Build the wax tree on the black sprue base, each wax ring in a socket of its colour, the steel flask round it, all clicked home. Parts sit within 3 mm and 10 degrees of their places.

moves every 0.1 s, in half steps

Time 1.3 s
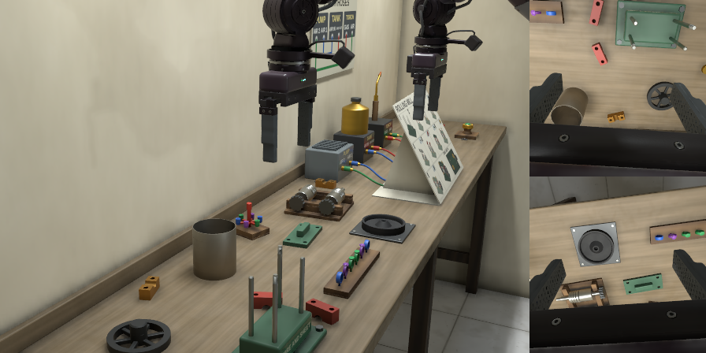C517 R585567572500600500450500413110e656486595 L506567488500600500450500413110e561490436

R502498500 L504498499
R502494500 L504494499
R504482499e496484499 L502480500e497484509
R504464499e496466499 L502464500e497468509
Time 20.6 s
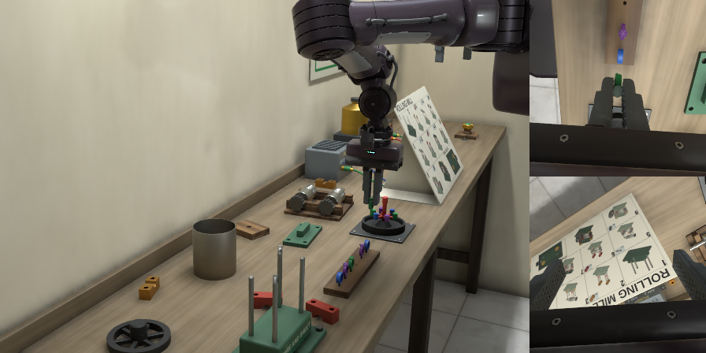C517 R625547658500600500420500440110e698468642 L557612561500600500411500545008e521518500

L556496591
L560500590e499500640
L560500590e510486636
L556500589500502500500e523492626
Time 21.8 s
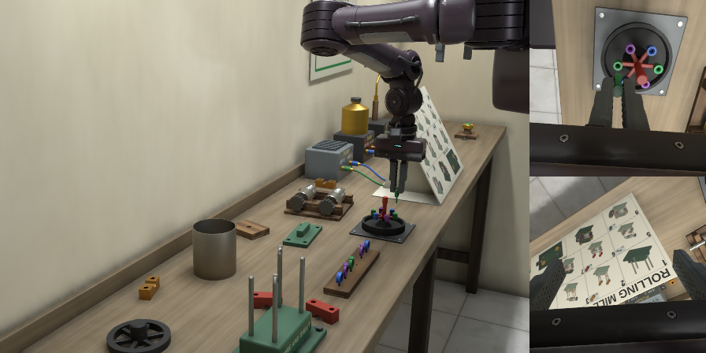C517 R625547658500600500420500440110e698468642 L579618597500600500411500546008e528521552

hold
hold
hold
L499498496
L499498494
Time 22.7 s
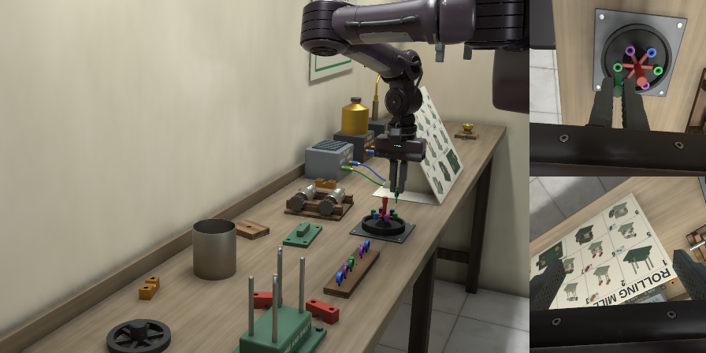C517 R625547658500600500420500440110e698468642 L579618597500600500411500546008e528521552

L500524500
L500526498
L500522498
L502518498502500500500
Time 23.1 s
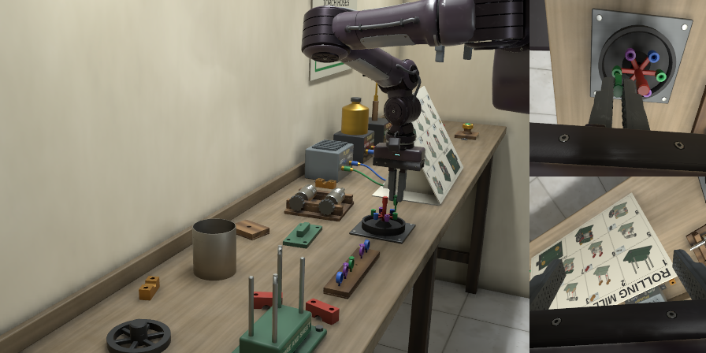C517 R625547658500600500420500440110e698468642 L578624597500600500411500546008e529524552

L502514498
L500514498
L500516498
L500514498
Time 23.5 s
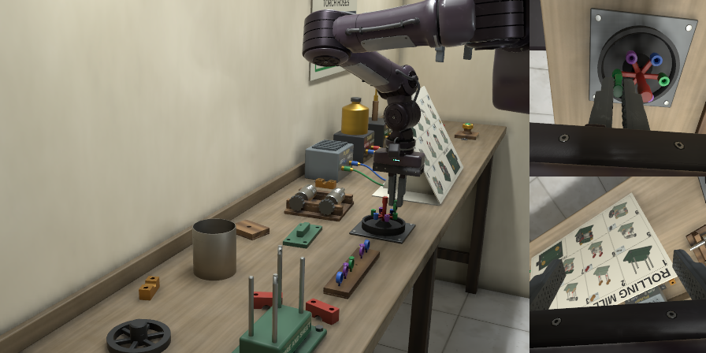C517 R625547658500600500420500440110e698468642 L578627597500600500411500546009e529526552

L501514496
L501512496
L499506496
L499500496
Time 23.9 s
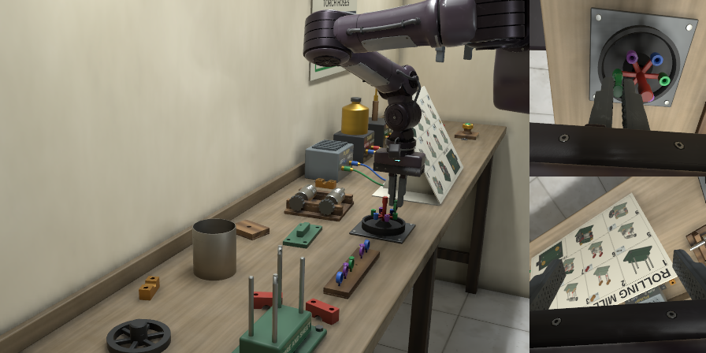C517 R625547658500600500420500440110e698468642 L579627597500600500411500546009e529526552

L499496496e501492504
hold
hold
hold
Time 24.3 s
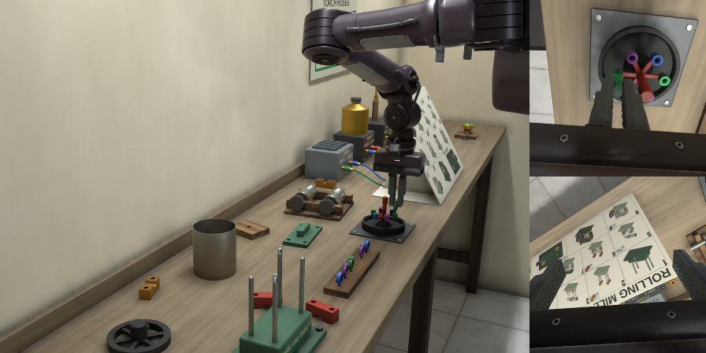C517 R625547658500600500420500440110e698468642 L579627597500600500411500546008e529525553

hold
L500496498500500500510
L500498498500500500507
hold
L499496496
L499484496
L499470496
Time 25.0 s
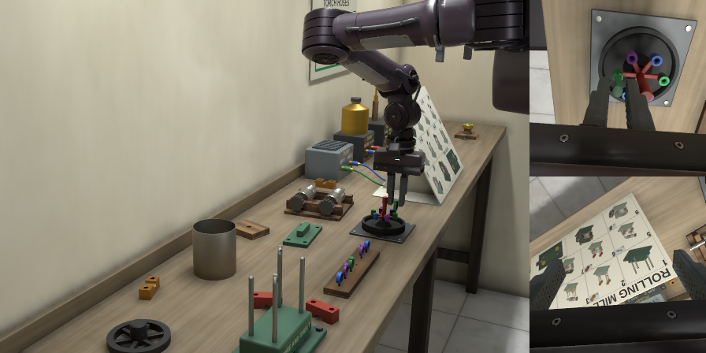C517 R625547658500600500420500440110e698468642 L578625597500600500411500546015e529524552

L491462481
L480462461
L464474435
L450486412
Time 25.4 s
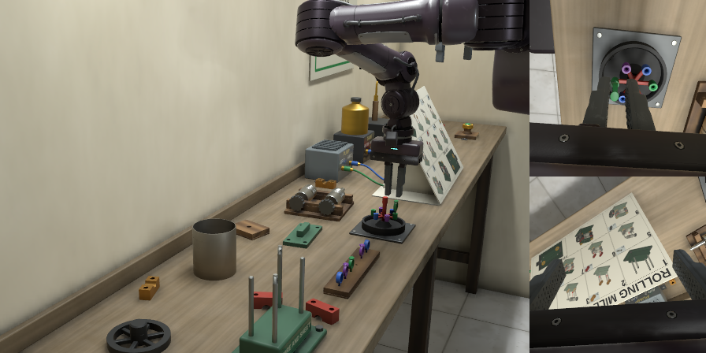C517 R625547658500600500420500440110e698468642 L574618589500600500411500546015e524520543

L445494403e471486391
L445498403e478482384
L447500403
L447500403
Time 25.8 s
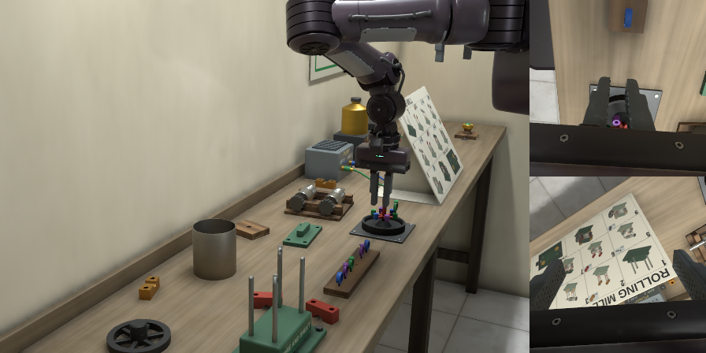C517 R625547658500600500420500440110e698468642 L563617571500600501411500546015e519517516

L447500403
L445500405
L447506405498498500500
L450514408
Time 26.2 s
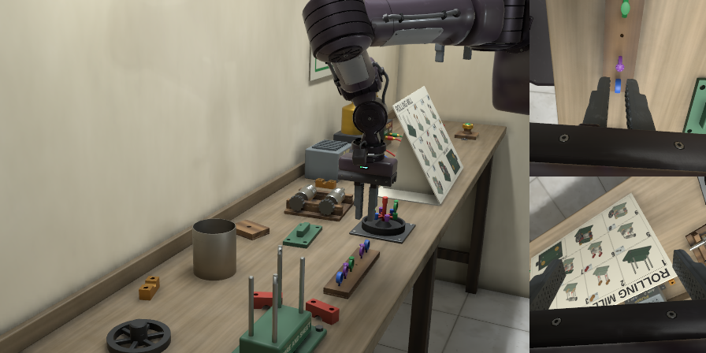C517 R625547658500600500420500440110e698468642 L551618550500600501411500546015e526517484

L458532425
L470546446
L483540470
L496528488
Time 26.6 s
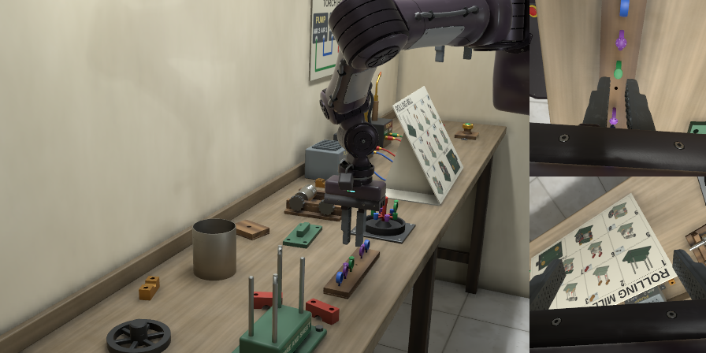C517 R625547658500600500420500440110e698468642 L543625535501600500411501545015e533517472

L502514498
hold
hold
hold
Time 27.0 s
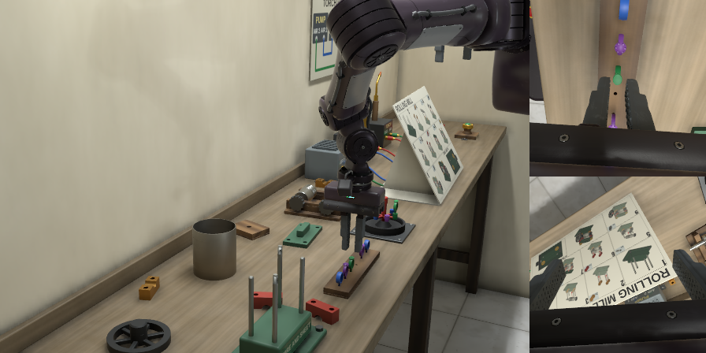C517 R625547658500600500420500440110e698468642 L542628535500600500411500545015e533517473

hold
L502498502
L503498504
hold
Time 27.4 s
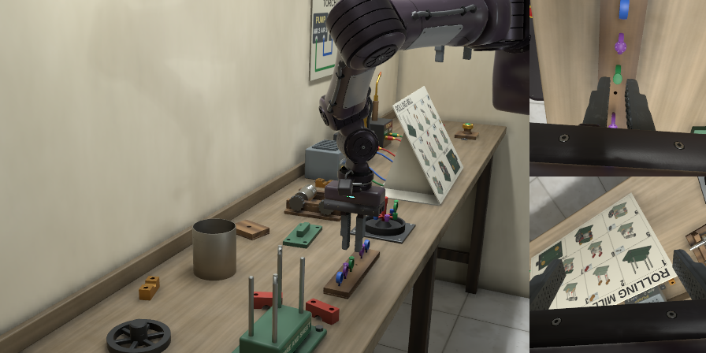C517 R625547658500600500420500440110e698468642 L542628535500600500411500545015e533517473

hold
hold
L504512497
L504524497
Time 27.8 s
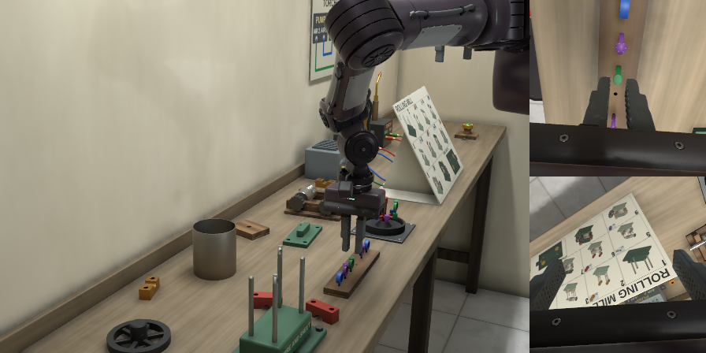C517 R625547658500600500420500440110e698468642 L543630535500600500411500545015e532517474

L502528498
L502526500
L502518500
L504510499
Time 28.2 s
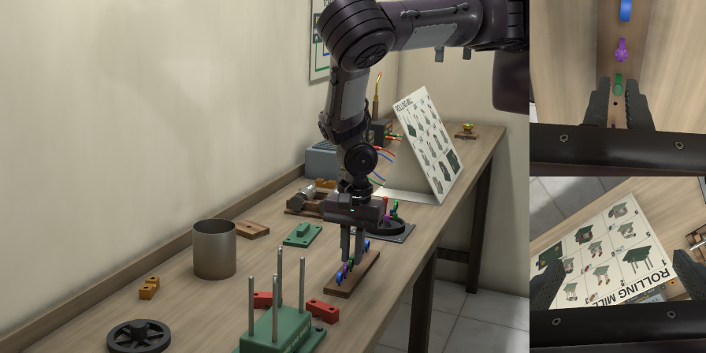C517 R625547658500600500420500440110e698468642 L542635535500600500411500545015e530518477

L502504500
hold
hold
L502498500500498500485
hold
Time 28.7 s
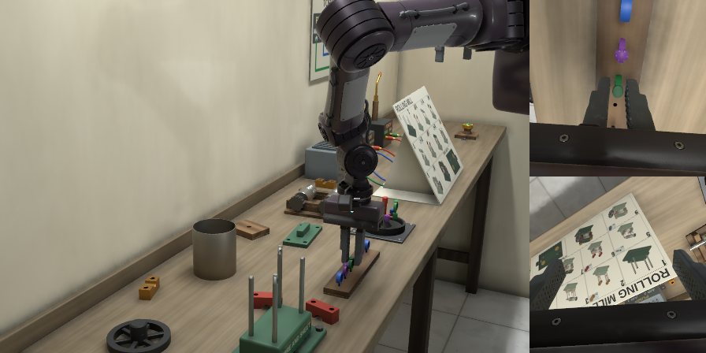C517 R625547658500600500420500440110e698468642 L542636535500600500411500545015e530519478

hold
hold
hold
hold
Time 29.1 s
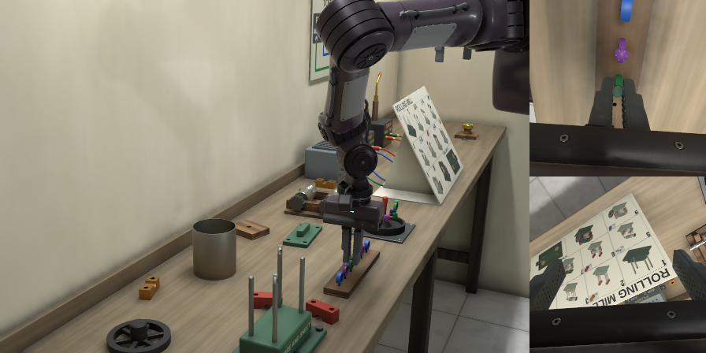C517 R625547658500600500420500440110e698468642 L542636535500600500410500545009e530519478

L502496498
L502486498
L502470500
L505444505
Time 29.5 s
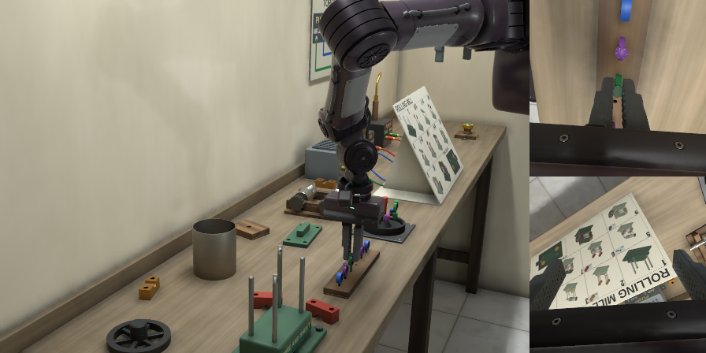C517 R625547658500600500420500440110e698468642 L542633535500600500410500545009e531518476

L508422513
L515416530
L520422552500502500500
L527446575
